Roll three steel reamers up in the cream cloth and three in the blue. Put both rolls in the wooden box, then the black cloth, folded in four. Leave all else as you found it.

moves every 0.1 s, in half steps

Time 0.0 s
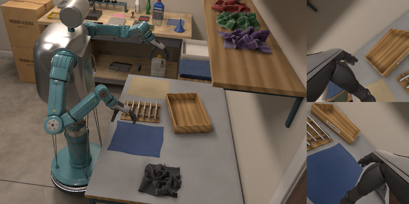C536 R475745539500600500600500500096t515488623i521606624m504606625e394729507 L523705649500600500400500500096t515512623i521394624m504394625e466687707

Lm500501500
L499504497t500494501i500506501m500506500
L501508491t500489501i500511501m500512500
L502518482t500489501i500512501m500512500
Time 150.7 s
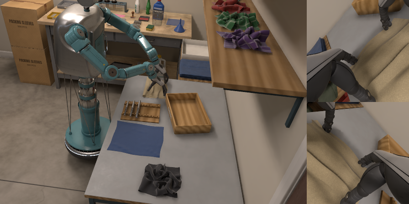C536 R527781666483599501598517493096t515488623i521606624m504607626e448725629 L532781707483599503404483521096t515513623i521394624m505393625e478711770

R485502502m500499500 L487502502
R485502502 L489502503
R486502503 L489502503
R487502502 L490502501
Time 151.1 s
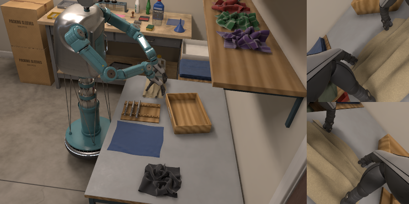C536 R523781666483599501598517493096t515488623i521606624m504607625e446726627 L529781708483599503404483521096t515513623i521394624m504393625e477710772

R490502501 L493502500m500502500
R493500500 L494502501
hold
L497500501m499501500
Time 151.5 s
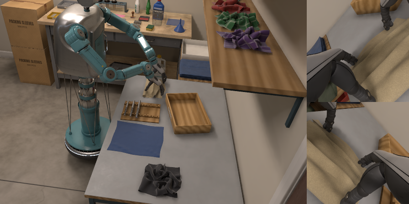C536 R522781666483599501598517493096t515488623i521606624m504607625e445727627 L528781708483599503404483521096t515513623i521394624m504394625e477711773

R500502500
Lm499500500
Rm501499500
hold
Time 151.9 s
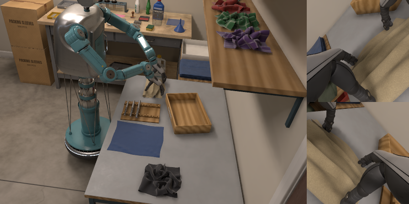C536 R522781666483599501598517493096t515488623i521606624m504606625e445727627 L528781708483598503404483521096t515513623i521394624m504395625e477711773

hold
Rm500499500 Lm500499501
Lm501499501
hold
Lm501499500
hold
R500500500
hold
L500502500
Rm499500500
Lm500499499
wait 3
Rm500501500
Lm499499500
hold
hold
Lm500500501
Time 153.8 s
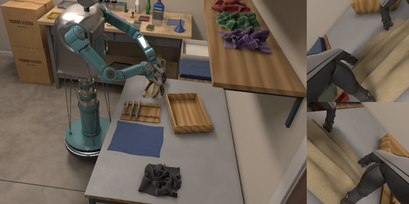C536 R522781666483599501598517493096t515488623i521606624m504606625e445727627 L528781708483599503404483521096t515513623i521394624m504393625e477711773

Rm501500501
hold
hold
hold
Lm500501500
hold
Rm500501499
Lm501500500
hold
hold
Lm500501500
hold
Rm500499500
hold
hold
hold
hold
Rm500500501
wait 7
Rm500500499
hold
hold
hold
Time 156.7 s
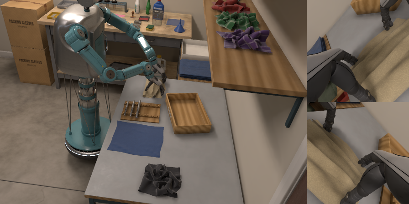C536 R522781666483599501598517493096t515488623i521606624m504606625e445727627 L528781708483599503404483521096t515512623i521394624m504394625e477711773

R504500500501500503500t500510501i500492501m500494500 L503500499501500503500t500490501i500505501m500505500
R509498501501500506500t500515501i500486501m500488500 L506500499501500506500t500485501i500510501m500511500
R510498499501500506500t500515501i500486501m500487501 L508500498501500506500t500485501i500512501m500512500
R508500498500500504500t500513500i500488500m500487501 L510500499501500506500t500487500i500512500m500512500
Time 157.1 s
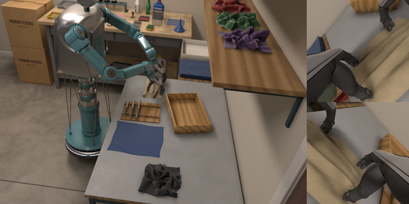C536 R523781666480598502598520493078t515501624i521592625m504596625e447726628 L529781707480598504404480521080t515499624i521405626m504404625e478710772

R507500500500500504500t500513500i500488500m500488500 L508498498501500506500t500487500i500511500m500512500
R509498501501500506500t500512500i500489500m500488500 L508498498501500506500t500487500i500511500m500512500
R510498499501500506500t500505500i500495500m500489500 L508500498501500506500t500494500i500511500m500512500
R508500498499500506500t500503500i500495500m500495500 L508500498501500506500t500497500i500504500m500505500
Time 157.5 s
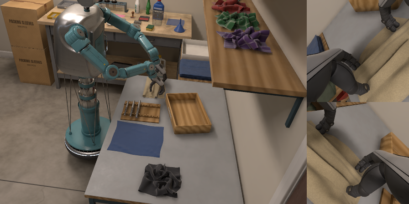C536 R525781666476597502597524493050t515515624i521580626m504580625e449724630 L530781707476597505405476521051t515485624i521419626m504419625e479709769

R507500500500500504500t500498500i500499500m500499500 L508500498t500498500i500505500m500505500
R507500500500500504500t500503500i500496500m500499500 L508498498500500504500i500502500m500501500
R507500500501500506500t500501500i500498500m500498500 L508498498501500506500t500493499i500506499m500502499
R507500500501500506500t500503500i500497500 L508500498501500506500t500499500i500502500m500501500
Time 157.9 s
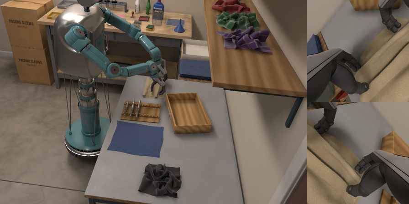C536 R526781666473596502596528493046t515516624i521576626m504578625e452722632 L532781707473596506406472521044t515482624i521424625m504422625e479708766

R509500501500500504500t501509499i500494499m500496499 L508502498501500506500t500495500i500505500m500503500
R510500499500500504500t500501500i500501500m500499500 L508500498501500506500t500503500i500498500m500501500
R508500498501500506500 L508500498502500504500i500498500
R507500500501500506500 L507502497501500503500t500503500m500499500
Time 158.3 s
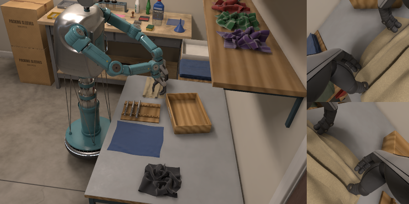C536 R528781666469595502595531493042t515519624i521575625m504576625e454719635 L534781706469595507407468520042t515482624i521425625m504424625e480708762

R507502500i500501500 L506502499501500503500
R507502500 L507502500
R507502500 L508502498
R506502499 L507502497
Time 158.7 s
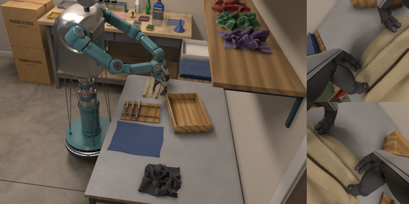C536 R529781666468595502594533493044t515517624i521576626m504576625e456717637 L535782706468594507408467520044t515483624i521424625m504424625e480707759

R503504499499500494500 L503502499499500494500
R500504500498500487500 L500504500498500487500
R496504500497500482500 L496506502497500482500
R494504501499500478500 L494506501495500478500
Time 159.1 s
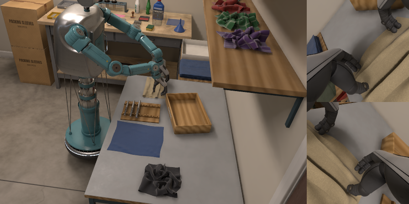C536 R530782665475597501597525493044t515517624i521576625m504576625e453720634 L535782706476597506405475521044t515483624i521424625m504424625e479709763

R494506501500500477500 L493506503495500478500
R494506501498500477500 L493506503495500478500
R496506500497500479500 L494506501495500481500i500499500
R496506500500500481500 L497506501494500482500e493508519
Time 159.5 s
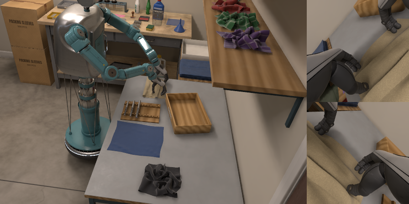C536 R529783666492600500599508492044t515517624i521576625m504576625e446726629 L535783706491600502403491521044t515483624i521424625m504424625e477712770

R497504501500500488500 L497504501497500489500
hold
hold
hold
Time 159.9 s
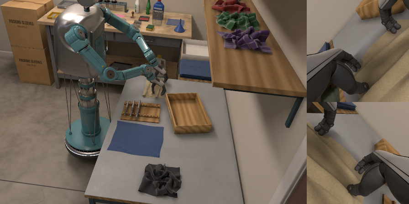C536 R529784666497600500600503492044t515517624i521576625m504576625e444728628 L535784706496600501402496521044t515483624i521424625m504424625e476712771

R500496500t500497500i500503500m500503500
R501490498501500503500t500492500i500510500m500509500
R501488498t500487500i500514500m500513500
R501490498501500503500t500489500m500511500
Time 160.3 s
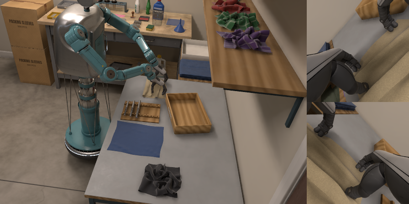C536 R529782666496600500600505492064t515508624i521588626m504587625e445727628 L535784706496600501402496521044t515483624i521424625m504424625e477712771

R504494498i500505500
R508496498m500502500 Li501500500
R510500499
R512502500 L500502500
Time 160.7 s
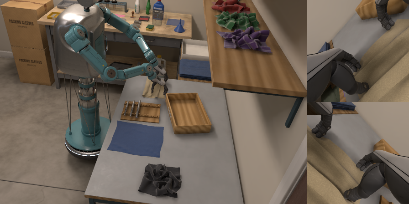C536 R531781665495600500600505492072t515503624i521591626m504590625e446726628 L535784706496600501402496521044t515483624i522424625m504424625e477712771

R510502499
R508502498
R504502498
R503504499 L500502500i499499500
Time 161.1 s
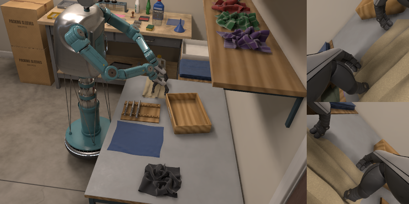C536 R532782665495600501600505492072t515503624i521591626m504590625e447726630 L535784706496600501402496521044t515483624i522424625m504424625e477712771

R500508500
R500510500 L500502500501500503500
R500508500
R500504500 Li500500501
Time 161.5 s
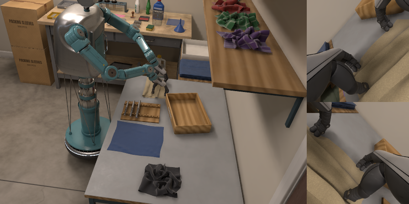C536 R532783665495600500600505492072t515503624i521591626m504590625e447726630 L535784706496600501402495522044t515483624i521424626m504423625e477712771

R500504500 Lm500500501
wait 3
R497502501m500501500
Lm500500499
R494502501
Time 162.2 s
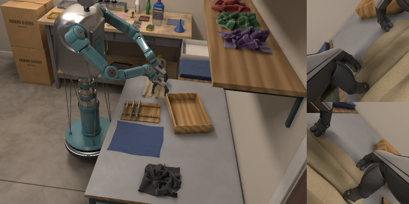C536 R532783665495600500600505492072t515503624i521591626m504591625e447726630 L535783706496600501402496522044t515483624i521424626m504424625e477712771

R490502501 Li501499499
R488502500
R488502500
R487502502 Li500499500
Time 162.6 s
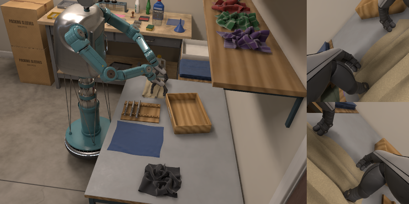C536 R529783665495600500600505492072t515503624i521591626m504591625e445727629 L535784706496600501402495521044t515483624i522424625m504424625e477712771

R486502503e495502490
R486502503 Lm500500501
R487502502
R487502502i500499499m500499500 Li500499501
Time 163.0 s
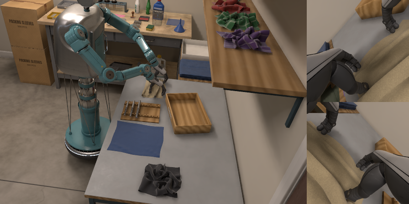C536 R526783666495600500600505492072t515503624i521591626m504591625e444728627 L535784706496600501402495521044t515483624i521423625m504424625e477712771

R490502501
R494502501m500499501
R497502501 Lm499500500
Ri500501501 Li499500500
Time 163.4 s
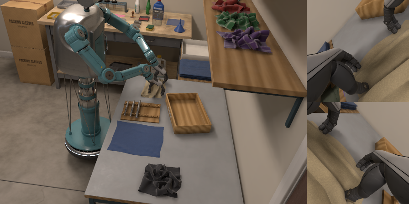C536 R525783666495600500600505492072t515504624i521590625m504591626e443729626 L535783706496600501402496521044t515483624i521424626m504424625e477712771

hold
Rt501499500m500498500 Lm500499500
hold
Rt500503500i500498500m500497500 Lt500497500i500503500m500503500
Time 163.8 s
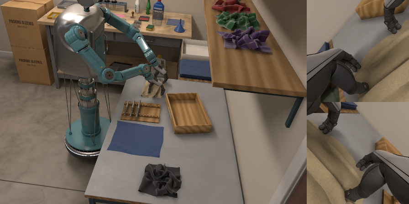C536 R525783666495600500600505492072t515503624i521591626m504590625e443729626 L535784706496600501402496522044t515483624i521424626m504424625e477712771

R502504501500500500500t500509500i500493500m500492500 L504504500500500500500t500492500i501509500m500509500
R503504499499500497500t500512500i500489500m500488500 L507504500t500489500i501513500m500512500
R504504500t500511500i500489500m500488500 L506504499t500489500i500512500m501511500
R507502500t500510500i500489500m500488500 L506502499t500492500i500506500m500505500
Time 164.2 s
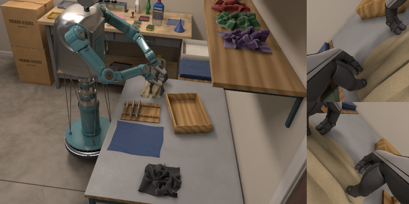C536 R526784666497600500600503493051t515514624i521581626m504579625e442729626 L536784706496600501402496522022t515472624i521436626m504435625e477712770

R507502500t500510500i500488500m500488500 L507502500t500497500i500503500m500503500
R507502500t500509500i500487500m500488500 L507502500t500501500m500501500
R507502500t500510500i500487500m500490500 L507502500t501495498i500505498m500503499
R507502500501500503500t500509500i500493500m500495500 L508502498t501489497i499508498m500505499
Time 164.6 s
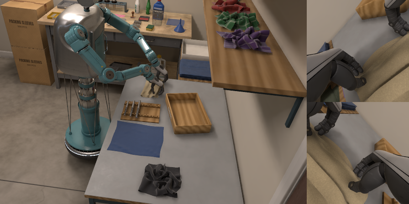C536 R527784666497600500600503492024t515526625i521566626m504565625e443728627 L537784706496600501402496522014t515469624i521441625m504439625e477712769

R507502500t500504500i500496500m500497500 L508502498t501487496i499509497m500505498
R507502500t500500499i500498500m500499500 L506500499501500503500t501492498
R507502500t500505498i500494498m500497499 L504500498t500498500i500502500m500501500
R507502500t501511497i500492497m500495498 L504500498500500500500t500502501i500499501
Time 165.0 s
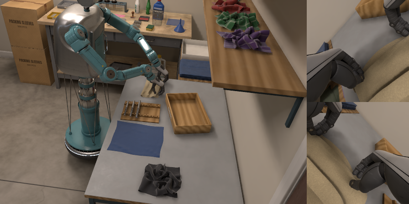C536 R529784666496600500600504492012t515532623i521558624m504560625e445728628 L538784705494600501403494522000t516459622i520447623m504443624e477711768

R507502500t501513496i499492497 Lt500504501i500499501m500499501
R507500500t501509497m500497499 Lt500504502m500500501
R507498500t500504499i500498500 L499500502i501498501
R507500500t500501500i500499500 Lt499503501
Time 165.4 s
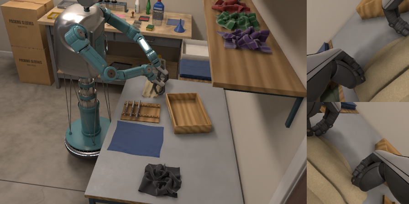C536 R530784666496600500600504492001t516539622i521553623m504556623e446727629 L538784705495600501402495521004t516463624i521446624m504443625e477711768

R507500500t500500501i500500501m500500501
R507500500t500498501i500501501m500501501
R507502500t500497501
R506502499t500493502i501508501m500505501
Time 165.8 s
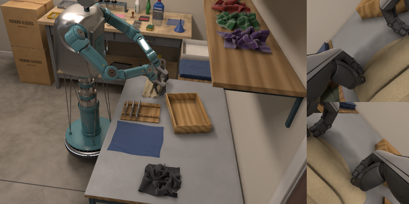C536 R532784666496600500600504492004t515536623i521554624m504557624e447726630 L538784705495600501402495521006t515465624i521445624m504443625e477711768

R506500499499500502500t500493502
R506502499t500494502m500503501
R503502499t499495501 Lt500501501
Rt499497501
Li500499501
